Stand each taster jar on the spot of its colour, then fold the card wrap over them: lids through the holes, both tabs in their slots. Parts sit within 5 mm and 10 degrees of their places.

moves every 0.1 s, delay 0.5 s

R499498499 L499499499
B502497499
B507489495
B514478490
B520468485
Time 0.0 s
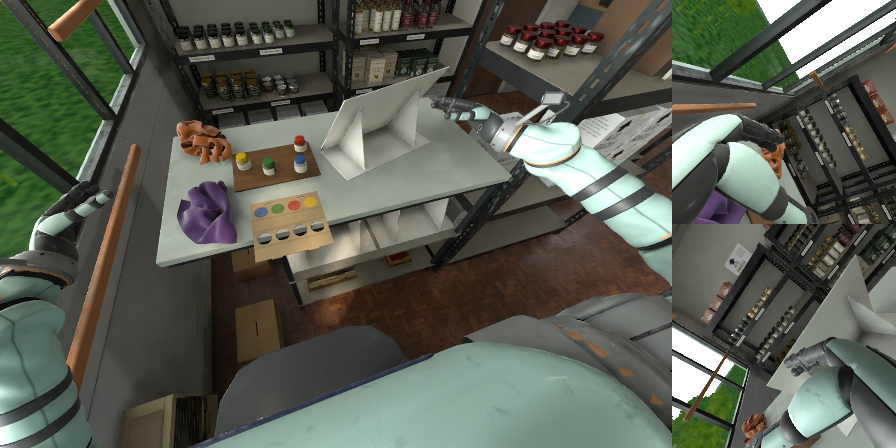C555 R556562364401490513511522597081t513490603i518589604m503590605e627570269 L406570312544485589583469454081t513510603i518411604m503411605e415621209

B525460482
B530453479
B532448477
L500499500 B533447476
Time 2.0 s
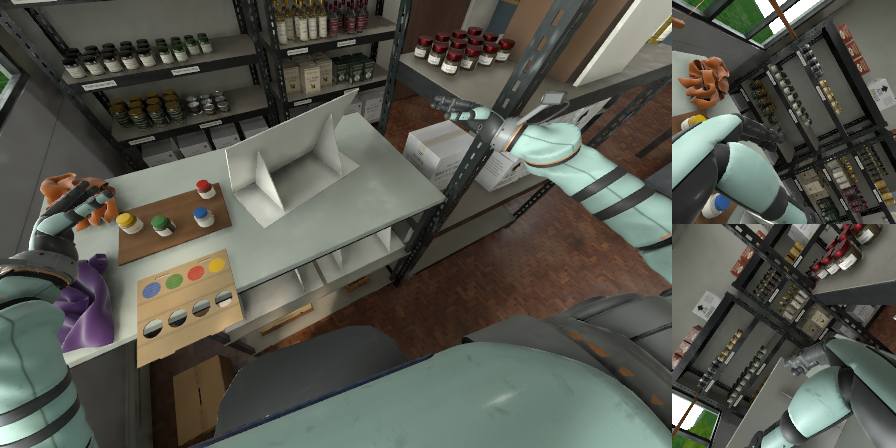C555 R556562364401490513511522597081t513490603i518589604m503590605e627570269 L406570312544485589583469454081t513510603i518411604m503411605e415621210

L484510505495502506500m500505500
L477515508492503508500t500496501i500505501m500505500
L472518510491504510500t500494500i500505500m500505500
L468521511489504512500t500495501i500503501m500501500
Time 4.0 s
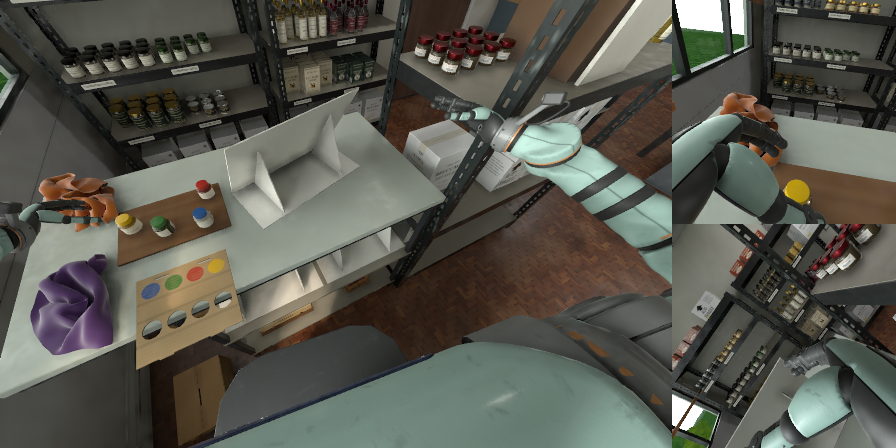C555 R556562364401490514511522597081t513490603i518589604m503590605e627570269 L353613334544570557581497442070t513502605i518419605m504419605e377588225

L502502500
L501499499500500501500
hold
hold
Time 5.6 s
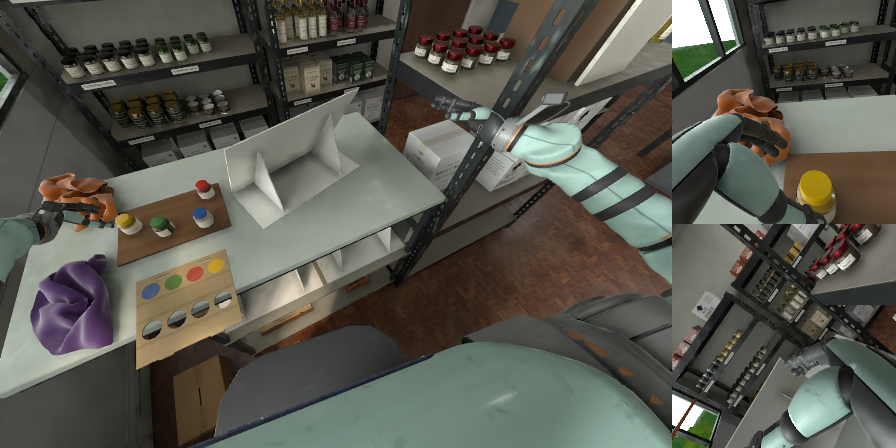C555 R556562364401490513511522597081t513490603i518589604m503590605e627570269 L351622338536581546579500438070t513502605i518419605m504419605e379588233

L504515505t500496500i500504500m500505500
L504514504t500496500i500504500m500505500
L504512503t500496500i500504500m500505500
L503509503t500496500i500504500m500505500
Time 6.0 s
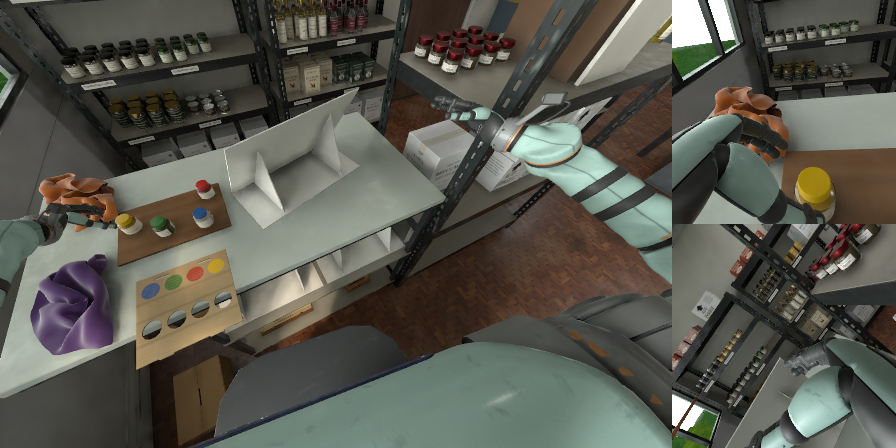C555 R556562364401490513511522597081t513490603i518589604m503590605e627570269 L351625339537581546579500438064t513499605i518422605m504423605e380589234

L503507502t500496500i500505500m500505500
L502505501t500496500i500505500m500505500
L501502500t500496500i500505500m500505500
Lt500496500i500505500m500499500
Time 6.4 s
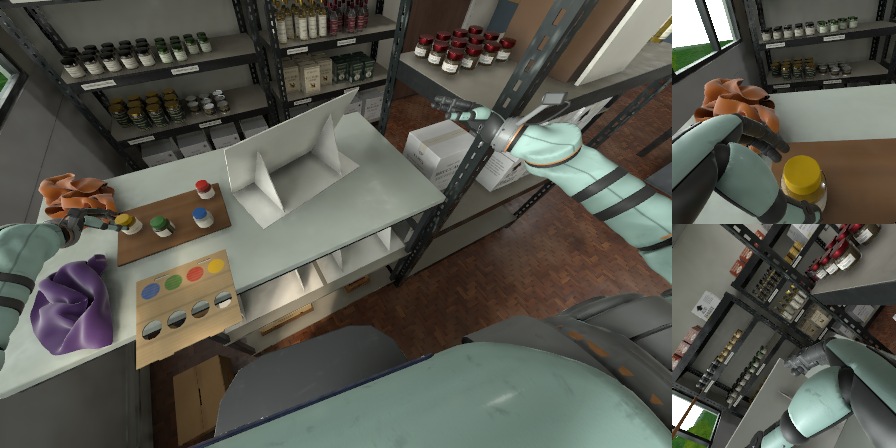C555 R556562364401490513511522597081t513490603i518589604m503590605e627570268 L353632341537581546579500438055t513495605i518427605m504428605e382592237

Lt500501500i500505500m500498500
L500499499t500498500i500501500m500502500
Lt500492499i500504499m500505499
Lt500486498i500507499m500506499
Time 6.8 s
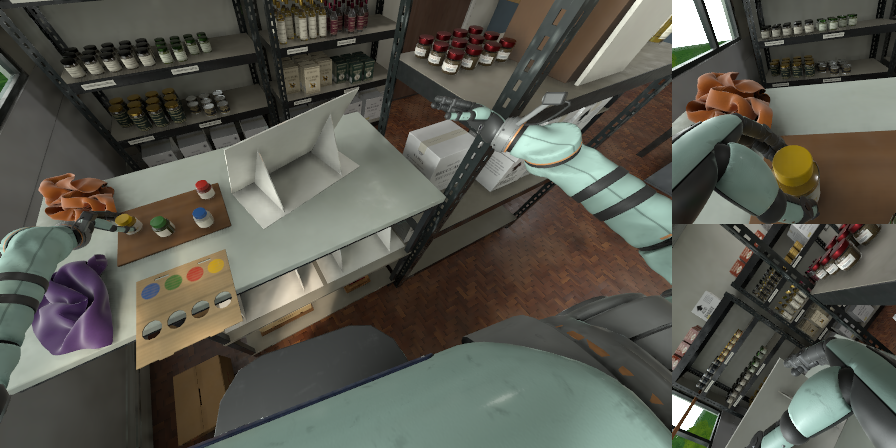C555 R556562364401490513511522597081t513490603i518589604m503590605e627570268 L354636342537581546579500438045t513491605i518432605m504434605e384593239

Lt501485498i500508499m500505499
Lt501485498i500509499m500506499
hold
hold
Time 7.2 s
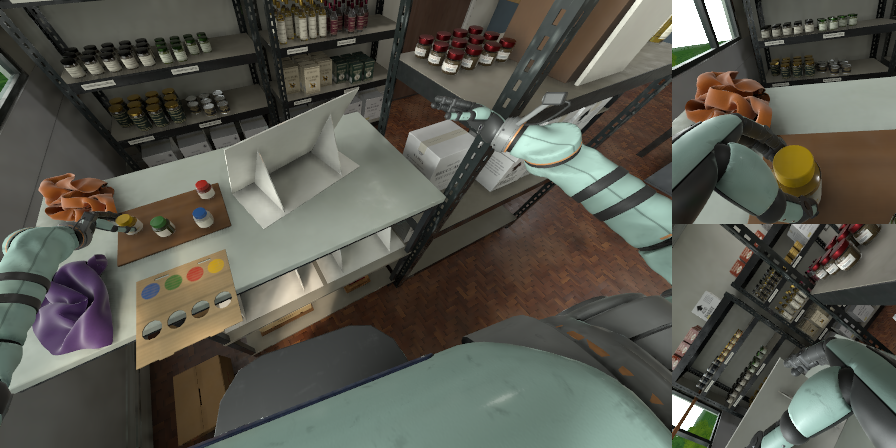C555 R556562364401490513511522597081t513490603i518589604m503590605e627570268 L354636343537581547579500438043t513490605i518435606m504435605e384593239

L500497499
L500492499
L501485499
L502476498501501500500
L505469496500503500500
L516468490500505500500
L528472484500508500500
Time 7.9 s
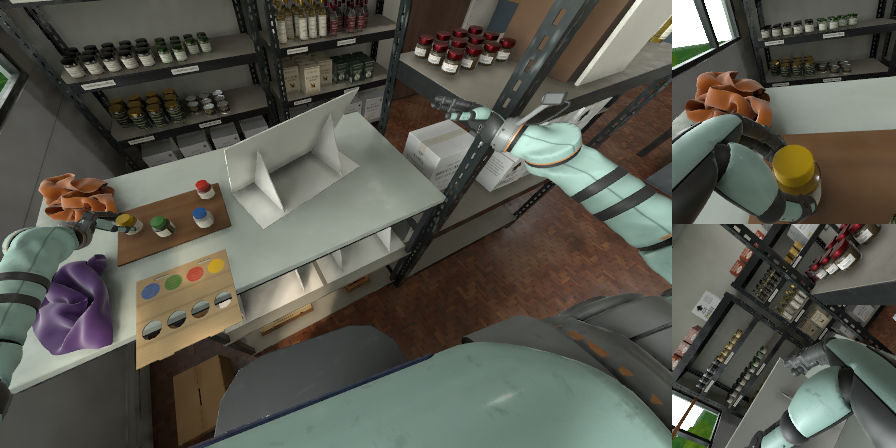C555 R556562364401490513511522597081t513490603i518589604m503590605e627570268 L354636343537581546579500438040t513488605i518436605m503436605e384593239

L537481480500509499500
L542489478500509499500
L544493476500510499500
L544495476500510499500
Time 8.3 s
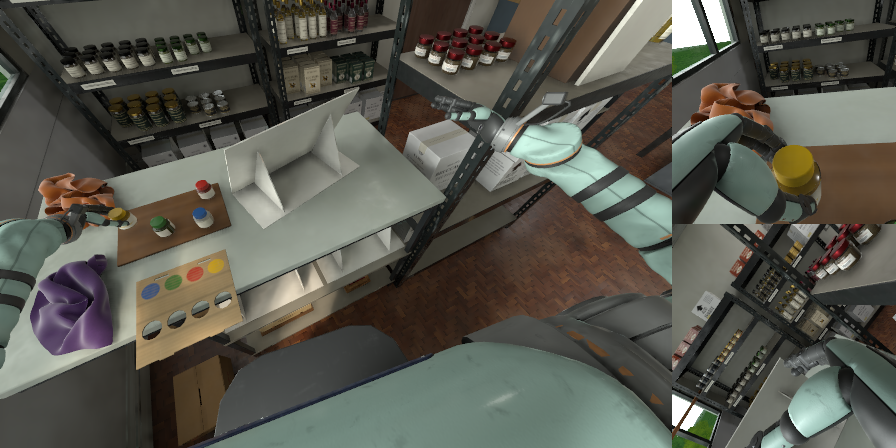C555 R556562364401490513511522597081t513490603i518589604m503590605e627570268 L356627342537581546578500437040t513488605i518436605m503437605e381590237

L545496476500510499500
L545496476500510499500
L544498477500510499500
L543501478500510499500e505507485
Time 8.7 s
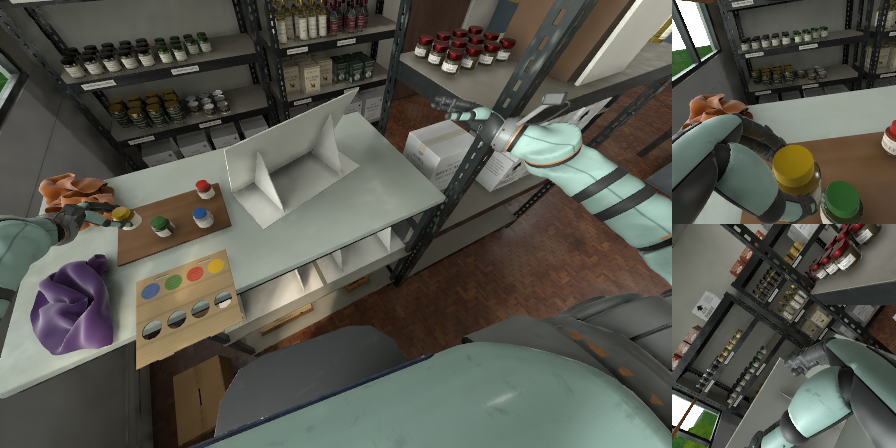C555 R556562364401490513511522597081t513490603i518589604m503590605e627570269 L371619334542581541570500428040t513488605i518436605m503437605e378590226

L539507480500509499500
L534512483500508499500
L527516486500507500500
L521517489500506500500
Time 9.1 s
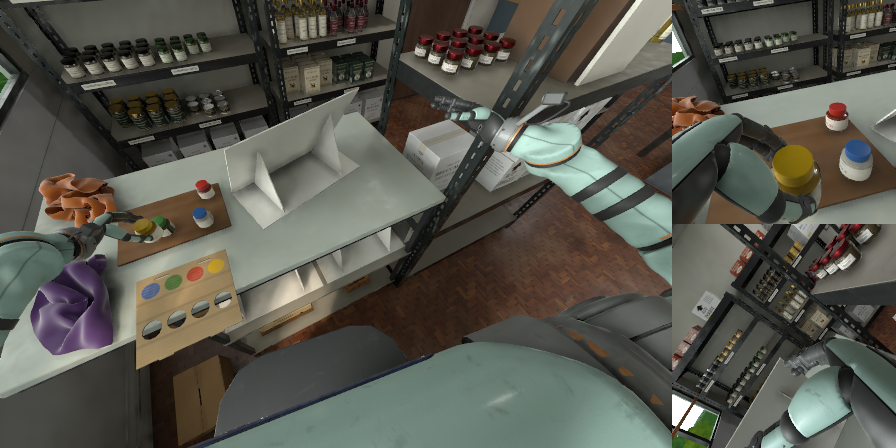C555 R556562364401490513511522597081t513490603i518589604m503590605e627570269 L390617324547581535559500419040t513488605i518436605m503437605e378591216

L516516492
L512513494
L507507496
hold
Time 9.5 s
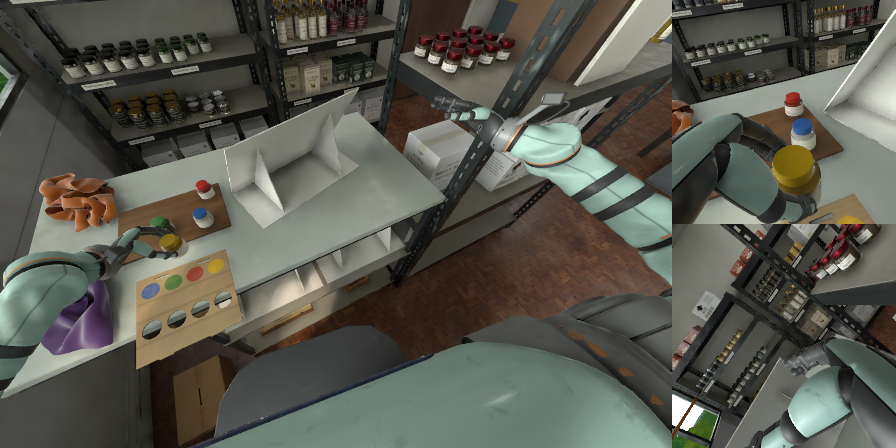C555 R556562364401490513511522597081t513490603i518589604m503590605e627570269 L407621316552580529548500413040t513488605i518436605m503437605e381595210

hold
hold
hold
L505505503
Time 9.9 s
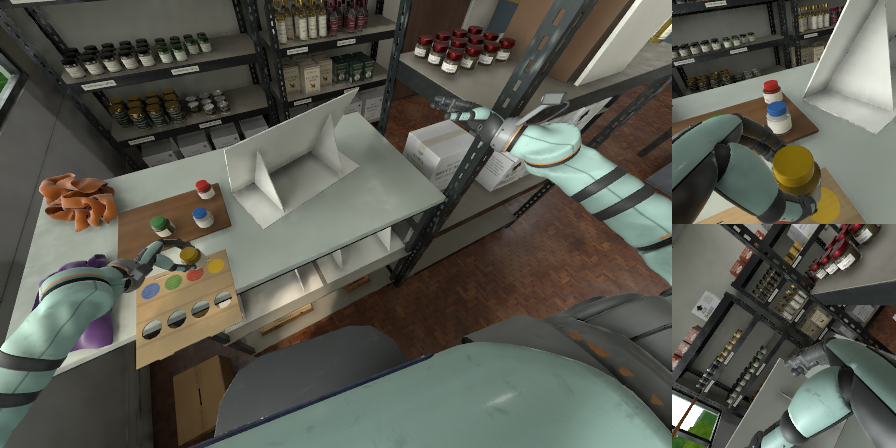C555 R556562364401490513511522597081t513490603i518589604m503590605e627570269 L415628312553581526544500410040t513488605i518436605m503437605e385599207

L511511506
L511514506
L509514505
L506511503
L502508500
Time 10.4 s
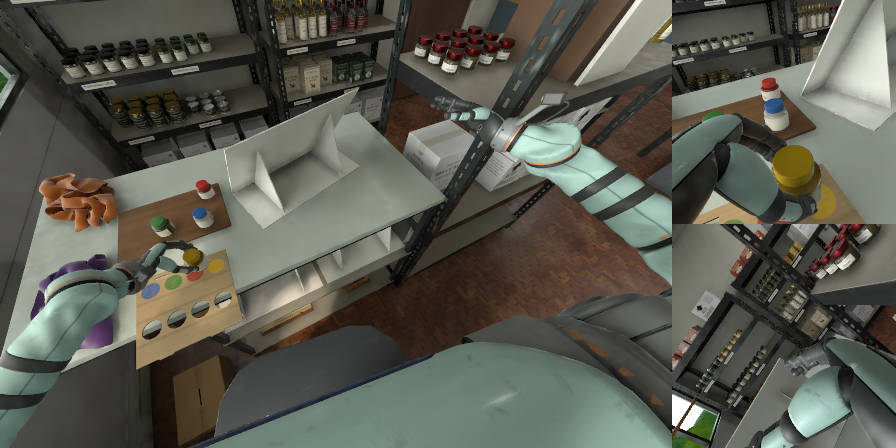C555 R556562364401490513511522597081t513490603i518589604m503590605e627570269 L416630313553580526544500410040t513488605i518436605m503437605e386601208

L500503499500500500500
L499500499
hold
hold
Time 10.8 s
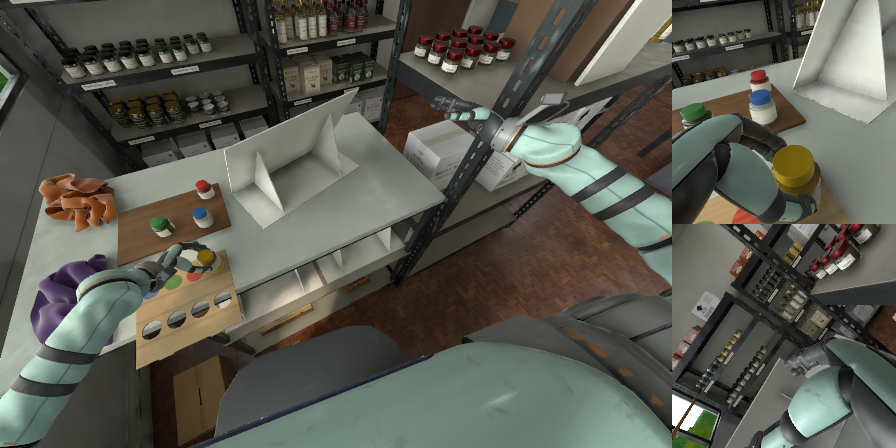C555 R556562364401490513511522597081t513490603i518589604m503590605e627570269 L420636315553581526544500410040t513488605i518436605m503437605e389605210

L500499499t502489499i499507499m500504499
L500500499t501496500i500502500m500501500
Lt500501500i500499500m500499500
Lt499501500m500498500
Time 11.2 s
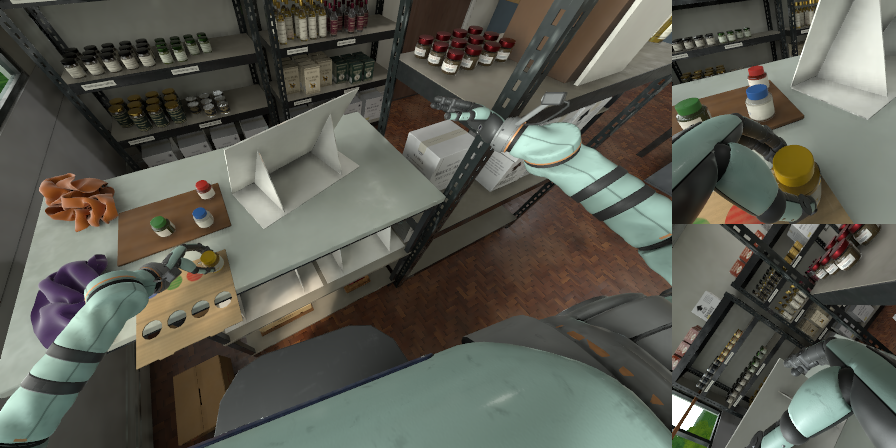C555 R556562364401490513511522597081t513490603i518589604m503590605e627570269 L420638315553581526544500410040t513488605i518436605m503437605e391606210

Lt499502500i500498500m500498500
L499498498t499502500i500498500m500497500
L496490497t500506500i500493500m500493500
L492481496t500510500i500489500m500488500
L488473497t500511500i500487500m500487500
L485469502500499500500t500507500
L482472516500498500500
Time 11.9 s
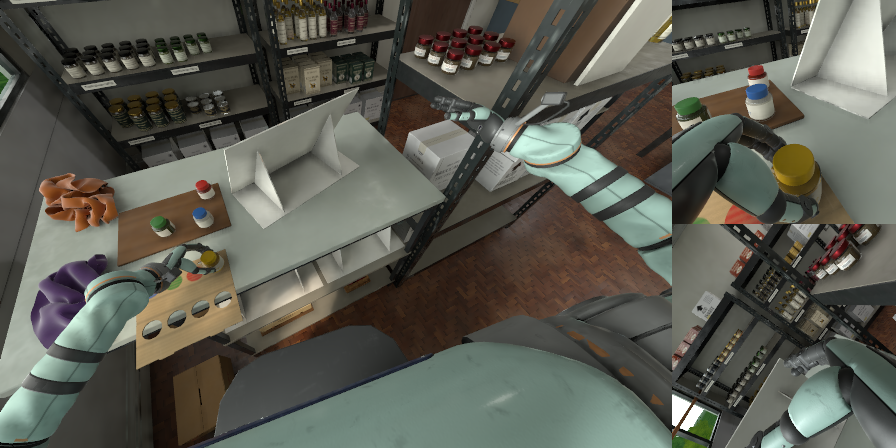C555 R556562364401490513511522597081t513490603i518589604m503590605e627570269 L420638315553581526544500410044t513490605i518434606m503435605e391606210

L479478531500496499500
L481486541500495499500
L484493545500495500500
L484496547501495500500
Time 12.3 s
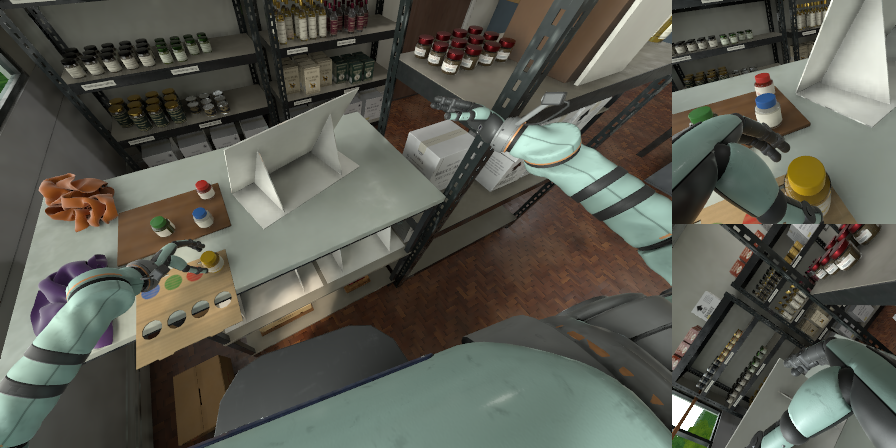C555 R556562364401490513511522597081t513490603i518589604m503590605e627570269 L417631314553581526544500410063t513499605i518423606m503424606e387602210

L484496546501495500500
L485496545501495501500
L486496545501495501500
L486498542500495501500
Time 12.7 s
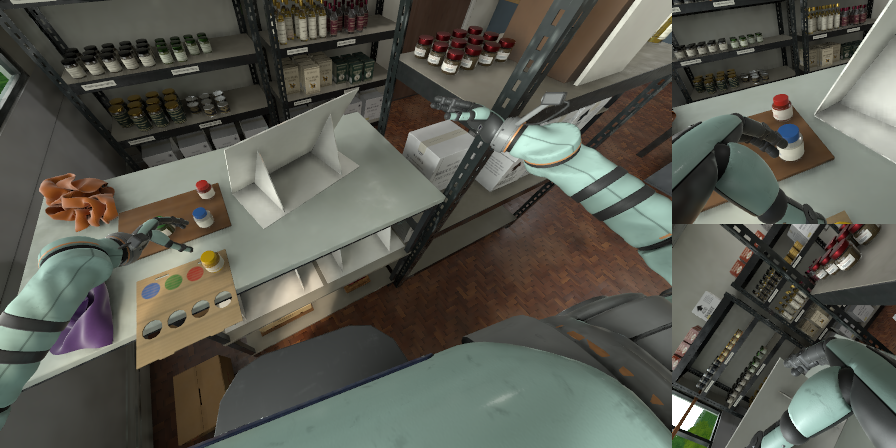C555 R556562364401490514511522597081t513490603i518589604m503590605e627570269 L409622327553580528548499412070t513502605i518419606m503419605e383597221

L487500537500495501500
L488501532501496500500
L488502527501496501500
L490503521501496501500
